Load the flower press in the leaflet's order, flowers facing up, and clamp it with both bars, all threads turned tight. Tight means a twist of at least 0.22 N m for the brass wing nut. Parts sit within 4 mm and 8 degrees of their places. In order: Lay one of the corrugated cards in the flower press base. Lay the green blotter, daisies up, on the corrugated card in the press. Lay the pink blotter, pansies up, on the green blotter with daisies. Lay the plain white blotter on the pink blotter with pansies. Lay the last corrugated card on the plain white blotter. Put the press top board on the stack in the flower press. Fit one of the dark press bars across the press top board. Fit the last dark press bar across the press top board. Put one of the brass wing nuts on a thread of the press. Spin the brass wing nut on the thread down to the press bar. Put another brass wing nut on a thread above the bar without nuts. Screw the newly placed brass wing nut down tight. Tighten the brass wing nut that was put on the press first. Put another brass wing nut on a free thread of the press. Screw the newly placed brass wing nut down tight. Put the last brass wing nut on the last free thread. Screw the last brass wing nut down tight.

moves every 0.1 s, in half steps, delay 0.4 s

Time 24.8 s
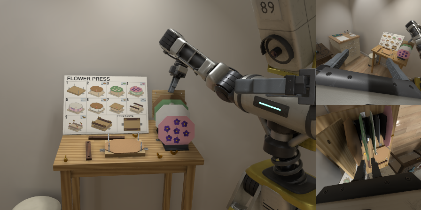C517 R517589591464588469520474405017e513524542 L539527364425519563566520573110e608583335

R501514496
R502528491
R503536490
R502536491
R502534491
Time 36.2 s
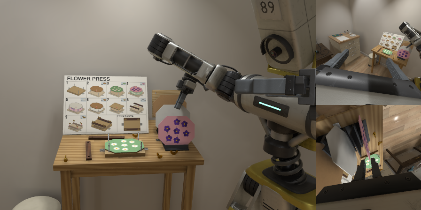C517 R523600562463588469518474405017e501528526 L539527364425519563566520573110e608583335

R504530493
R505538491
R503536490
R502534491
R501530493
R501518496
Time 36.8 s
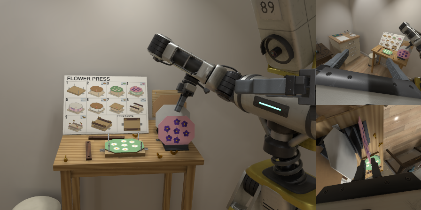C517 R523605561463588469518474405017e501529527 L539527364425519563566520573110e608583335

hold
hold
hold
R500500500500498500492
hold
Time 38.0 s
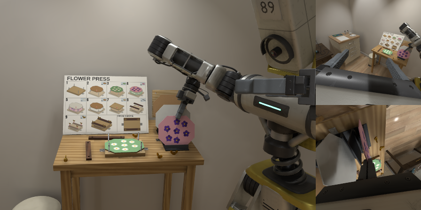C517 R524611559463588469519474405002e501530528 L539527364425519563566520573110e608583335

hold
R498478506
R497454510
R497432510501500498500
R495420503501496496500e506460468
R482424490503480490500e500456442
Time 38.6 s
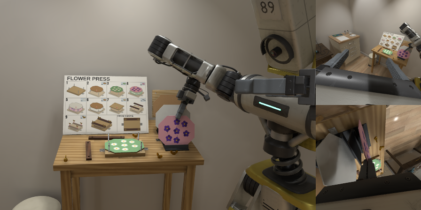C517 R524611559463587468519474405001e501530528 L539527364425519563566520573110e608583335

R468438475508464481500
R461460472512454476500
R457476473514450475500
R459486478517450475500
R457490479518450473500
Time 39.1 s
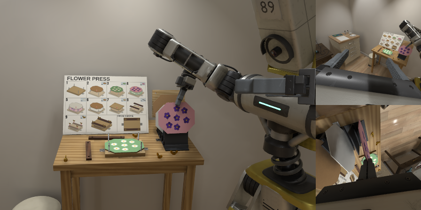C517 R521592559471590467527475407001e500523515 L539527364425519563566520573110e608583335

R454496477518448470500
R448500474520442467500
R443506472521436463500
R439512466522432459500
R439520463522430456500
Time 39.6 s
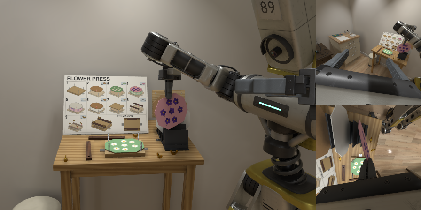C517 R509587553508597476560476424001e495529492 L539527364425519563566520573110e608583335

R441528465521430454500
R444536467519432453500
R445542472519434450500
R450550475519436448500
R454556479519436445500e524578466
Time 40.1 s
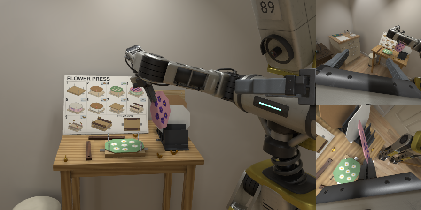C517 R494590545548587513584459464001e497547469 L539527364425519563566520573110e608583335

R459560480517438443500e530580471
R460560479515438442500
R463562479517440441500
R466562476518442442500
R471556472517450449500
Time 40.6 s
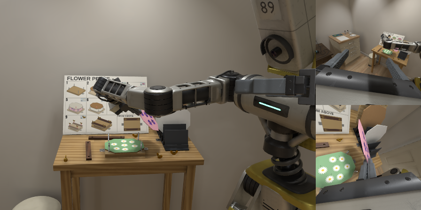C517 R480603538560552560565424502001e503569458 L539527364425519563566520573110e608583335

R477548472514458456500
R484538476510466467500
R490528481508476475500
R494514489505488488500
hold
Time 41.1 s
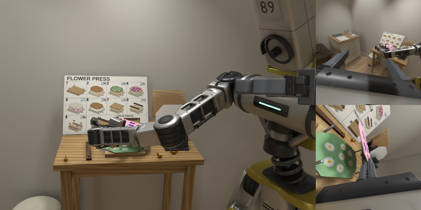C517 R471618531538514592514401509001e514588454 L539527364425519563566520573110e608583335

R500498500500500500500
hold
R500502500
R500510500499498502500
R502516501497498503500
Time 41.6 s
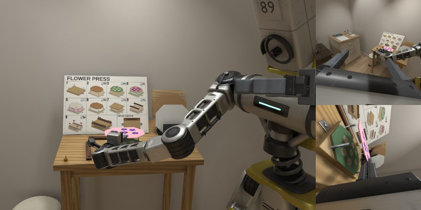C517 R469623528525504597498400505001e518592453 L539527364425519563566520573110e608583335

R501522498
R500524500
R500524500498500499500
R502522501496500499500
R500520500493500499500
R499520502491500498500
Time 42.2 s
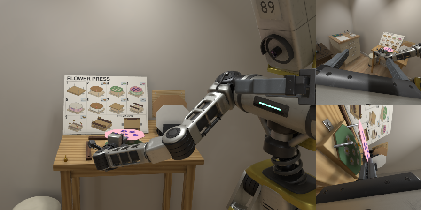C517 R469627528524506597499400506001e518594454 L539527364425519563566520573110e608583335

R499516502491500498500
R500514500
R501508498497500500500
hold
hold
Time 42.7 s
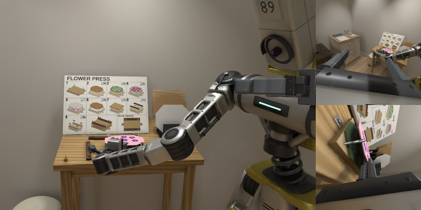C517 R469633528524510596497401511001e517595455 L539527364425519563566520573110e608583335

R498500499500500500512
hold
hold
hold
hold
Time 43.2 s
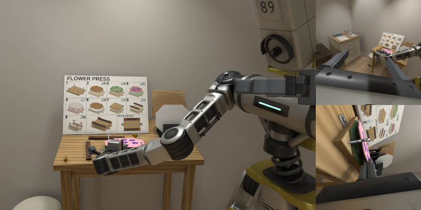C517 R469634528524512596497401513003e517595455 L539527364425519563566520573110e608583335

hold
R503500490
R507500477
R506498468
R506496468500500500504
R508480470
R510460477499504504500e506470471
R506444508496520517500
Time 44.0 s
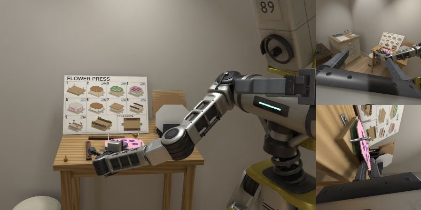C517 R470634525524512596497401513013e519594454 L539527364425519563566520573110e608583335

R506438542491538529500
R509436566487550539500
R514440573485556545500
R521444571482560548500
R526448567483562551500
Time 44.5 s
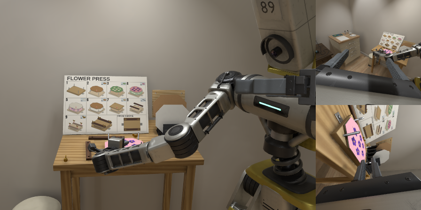C517 R472625522532517593507401515017e516586451 L539527364425519563566520573110e608583335

R531450566483562551500
R533452563484562549500
R536454560485564551500e461418567
R539456559487564549500e467414575
R543458558485564548500e475420581
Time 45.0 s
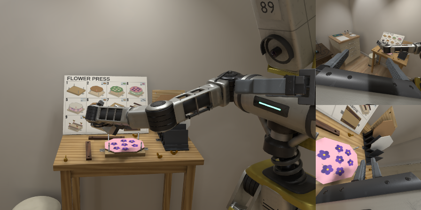C517 R477610540560550562556418512017e499569464 L539527364425519563566520573110e608583335

R545462558486564546500e485426582
R547466556486566546500
R548468555485566545500
R552474553485566542500
R554480551483568541500
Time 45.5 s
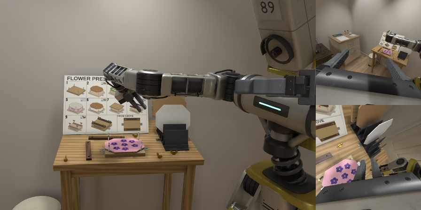C517 R487598556553583517584451477017e492547485 L539527364425519563566520573110e608583335

R556486548482568540500
R557492547482566537500
R553498540483560533500
R547504535482554527500
R543508529483548523500e535486572
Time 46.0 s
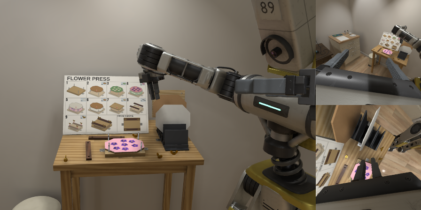C517 R501591570514597482569477432017e495531511 L539527364425519563566520573110e608583335

R540512527486544520500e542478565
R534510522487536515500e537484553
R527508515490528512500
R515506507495516506500
hold
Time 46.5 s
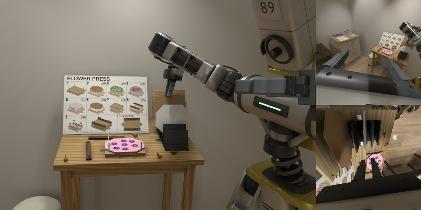C517 R514592579475592469533478408017e505525532 L539527364425519563566520573110e608583335

hold
hold
hold
R501514496
R502528491
